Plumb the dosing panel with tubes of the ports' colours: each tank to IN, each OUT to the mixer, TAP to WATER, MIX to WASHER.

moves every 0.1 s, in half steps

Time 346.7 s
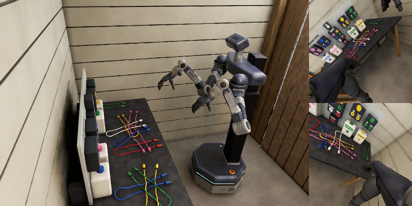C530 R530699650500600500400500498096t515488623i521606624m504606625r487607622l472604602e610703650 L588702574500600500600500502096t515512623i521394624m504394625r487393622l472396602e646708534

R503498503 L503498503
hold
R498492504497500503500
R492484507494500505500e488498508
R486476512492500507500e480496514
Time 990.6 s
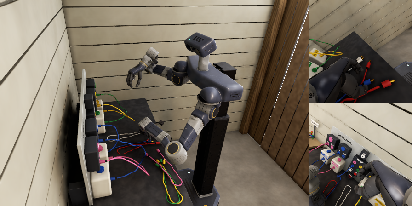C530 R471652565489596474413478456024t515527624i523566625m507566625r490540566l479540559e496654654 L495741546512599506519504402041t515480624i524425625m506424625r490460566l478461559e531688451

L472490489498504501500t500497500r500500501
L472490489500504503500t499498501i500504501m500503501r500500501e487488503
L471490488i500504500m500504500
L474492488498502501500t500497500i500504500m500504500
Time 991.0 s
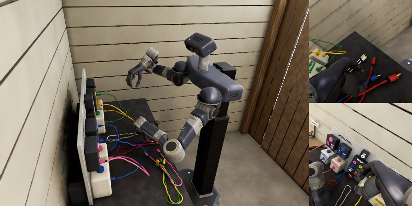C530 R471652565489596474413478456024t515527624i523566625m507566625r490540566l479540559e496654654 L488739543511599505516503401030t515476624i524431626m506429625r490460566l479461560e528686451

L481492490498504501500t500497500i500503500m500505500
L486494493t500496500i500502500m500501500
Lt501489498i499505499m500504499r500500497l500500498
Lt500497499i500502499m500502499r500500499l500500499
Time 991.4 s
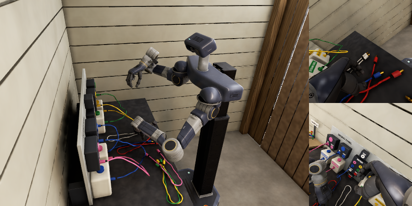C530 R471652565489596474413478456024t515527624i523566625m507566625r490540566l479540559e496654654 L485738542511599504514503401019t515469624i523435625m506433625r490460565l479461559e527685452

Lt500502500i500499500m500501500r500500501l500500501
Ll500500501
Lt500502501i500500501m500501501r500500501
L511504501t500496500i500502500m500501500r500500499
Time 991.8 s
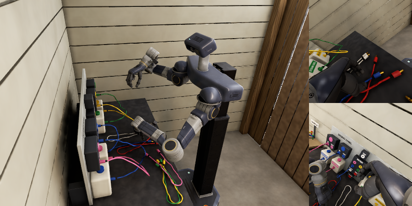C530 R471652565489596474413478456024t515527624i523566625m507566625r490540566l479540559e496654654 L485738542511599504514503401023t515472624i523434625m506434625r490460566l479461560e527685452

L522510505502502499500t500498500m500502500r500500499
L536516508t500496499i500502499
L549520511500504497500t501491498i500505499m500505499r500499498l500499498e512510495
L552522511502504496500t500499500i500501500m500501500r500500501l501500500e513512497
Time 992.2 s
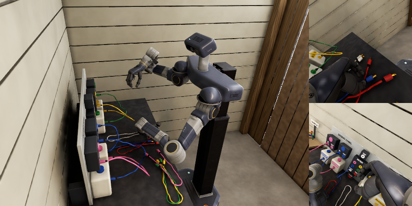C530 R471652565489596474413478456024t515527624i523566625m507566625r490540566l479540559e496654654 L494742544513599505512503401012t516465623i523438625m506437624r490459565l478461558e529687451

L546522511502504496500t500493498i500503499m500503499r500500499l500500499e514516498
L532522507t499502500i500499500m500500501r500500501l500500501e511514501
L520522504502502499500t499505501i500498501m500498501r500500501l500500501e507512502
L508520501
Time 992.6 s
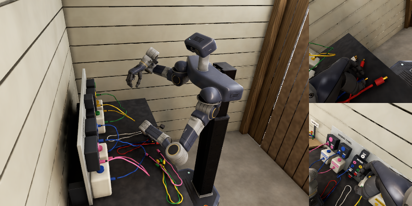C530 R471652565489596474413478456024t515527624i523566625m507566625r490540566l479540559e496654654 L500747546515599506510504401012t515465623i523438625m506438625r490460565l478461559e532690451

L502516499t500507501i500496500m500496500
L497512500i500497500
L496506501t500505500i500496500m500497500
L493500501t500504500i500496500m500496500
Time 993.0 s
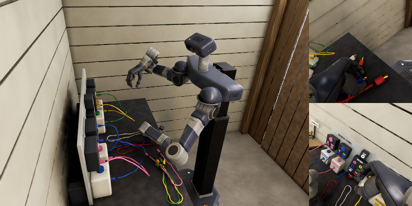C530 R471652565489596474413478456024t515527624i523566625m507566625r490540566l479540559e496654654 L499750546515599506510504401023t515472624i523434625m506434625r490460566l479461560e532692452

L490500501t500505500i500496500m500495500
L487500500t500507501i500495500m500493500
L486500502t499507500m500493500
L486500499t499507500i500497500m500493500
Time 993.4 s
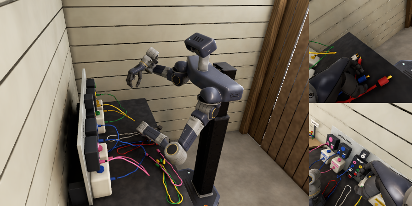C530 R471652565489596474413478456024t515527624i523566625m507566625r490540566l479540559e496654654 L496749546515599506510504401037t516479624i523428625m506426625r490460566l479461560e531692453

L487500498t498506500m500496500
L492500499m500501500
Lt499500500i500501500m500501500
Lt500488498i500505499m500504499r500500498l500500498
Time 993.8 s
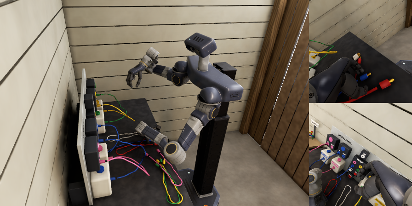C530 R471652565489596474413478456024t515527624i523566625m507566625r490540566l479540559e496654654 L494749546515599506510504401041t516482624i523428625m506425625r490460566l479461560e530692454

Lt501480496i499509498m500507498r500500497l501500497
Lt501478495i499509498m500509498
Lt499507502i500495501m500499501r500500502l500500501
Lr500500502
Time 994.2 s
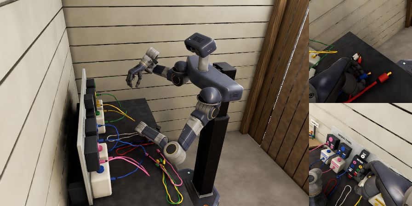C530 R471652565489596474413478456024t515527624i523566625m507566625r490540566l479540559e496654654 L494750546515599506510504401023t515469623i523432625m506430624r490460565l479461558e530692454

Lt499517504i501491502l500500502
Lt500508501i501497501
Lt500506500
hold
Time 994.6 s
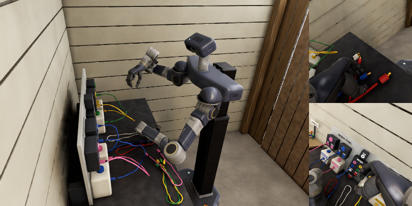C530 R471652565489596474413478456024t515527624i523566625m507566625r490540566l479540559e496654654 L494749546515599506510504401038t515479624i524426626m506427625r490460566l479461559e530692454

Lt500504500
hold
Li500503499
Lt500497500i499504499m500501500
L500500500t501488498i499508498m500505499r500500498l500500498
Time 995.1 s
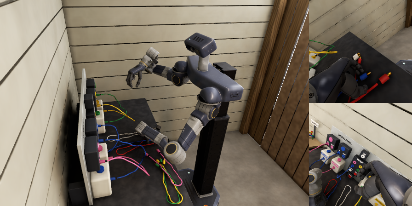C530 R471652565489596474413478456024t515527624i523566625m507566625r490540566l479540559e496654654 L494749546515599506510504401037t515480624i524429625m506427625r490460566l479461559e530692454

L501500502500498500500t502480496i499510498m500509498r500500497
L501500504t502480495i499510498m500509497l501500497
Lt501486496i499508499m500508498r500500497l501499497
L500498503500498500500t500494499r500500497
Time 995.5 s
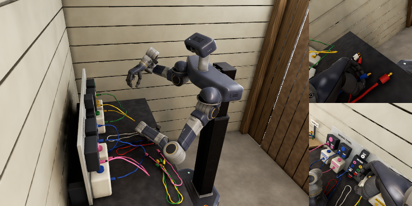C530 R471652565489596474413478456024t515527624i523566625m507566625r490540566l479540559e496654654 L494750547515599506511504401011t516463621i523437624m506437622r490460562l479461556e530692455

L500498503t500501501i500503500m500500501l500499498
L500498503t500498500i500503499m500500501r500500497l500500498
L501498502500498500500t500496499i500503499m500501500l500500498
L501498502t500496499i500504499m500502500r500499497l500499498
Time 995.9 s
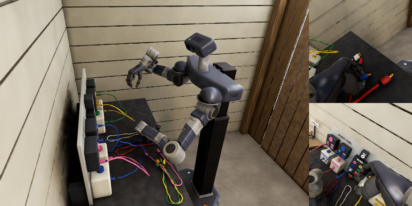C530 R471652565489596474413478456024t515527624i523566625m507566625r490540566l479540559e496654654 L493749547515599506512504401012t516464622i523438624m506437623r490460559l479460554e529692455

Lt500498500i500503500l500499498
Lt501497500
Lt501494499i499504500m500502500r499499499l500499499
L502500499t501492498i499504499
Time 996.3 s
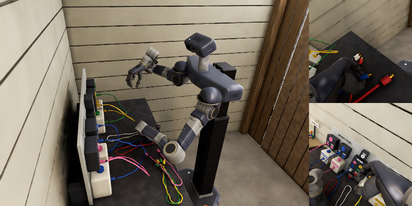C530 R471652565489596474413478456024t515527624i523566625m507566625r490540566l479540559e496654654 L493749548515599506513504401011t516464623i523438625m506438623r490459557l478459552e529692455

Lt501490497i499506499m500504500r500499499
L502496499i499507498r500499499
L503488500i499508498m499505499
L503476500t501490497r500499499
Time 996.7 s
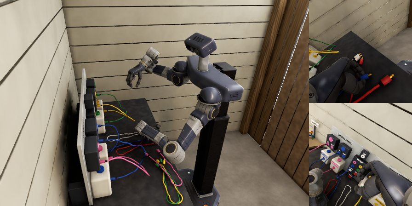C530 R471652565489596474413478456024t515527624i523566625m507566625r490540566l479540559e496654654 L493749548515599506513504401009t516463623i523439625m507439625r490458556l478458551e529691455

L503466500e492482494
L502456499t501489496e491476492
L502450499e491476492
L503458500e492480494
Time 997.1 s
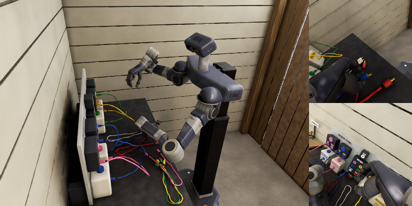C530 R471652565489596474413478456024t515527624i523566625m507566625r490540566l479540559e496654654 L493739548515599506513504401008t516463623i523439625m506440624r490457556l478458551e527687453

L503472500
L502486499t501490497i499509498m500505498
L503496500
hold
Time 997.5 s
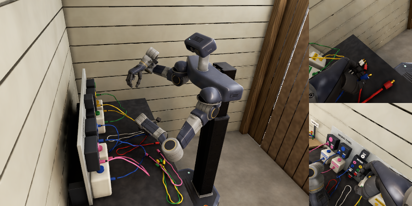C530 R471652565489596474413478456024t515527624i523566625m507566625r490540566l479540559e496654654 L493736548515599506513504401008t516464623i523440626m506441624r490457556l478458551e526685453

hold
L496492495500494500500t501488496i499509497m500505498
L487482490500488500500
L477474485499480498500
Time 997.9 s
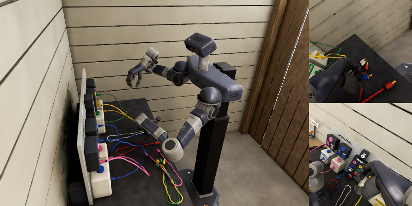C530 R471652565489596474413478456024t515527624i523566625m507566625r490540566l479540559e496654654 L492735547515599506516504401008t515464623i524441626m506441624r490457556l478458551e527684452

L473470481496470498500
L473466478495464497500
L476466478495464497500e500466482
L475464477495464497500e498464483
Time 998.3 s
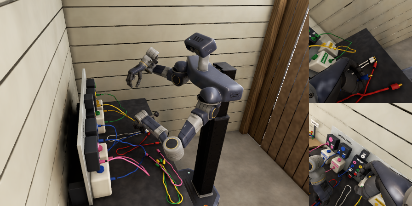C530 R471652565489596474413478456024t515527624i523566625m507566625r490540566l479540559e496654654 L485727542516599507541500409008t515464623i524441626m506441624r490457556l478458551e527678448

L476462475496462495500e501468486
L475462474496462495500e501466486
L474462472497464497500
L475462471497464497500
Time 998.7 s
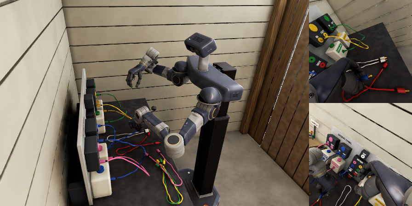C530 R471652565489596474413478456024t515527624i523566625m507566625r490540566l479540559e496654654 L479719537516598509565496424008t515464623i524441626m506441624r490457556l478458551e527671445

L477460470496462495500
L477460470496462495500
L477462470498464494500
L477462470498464494500e497468497
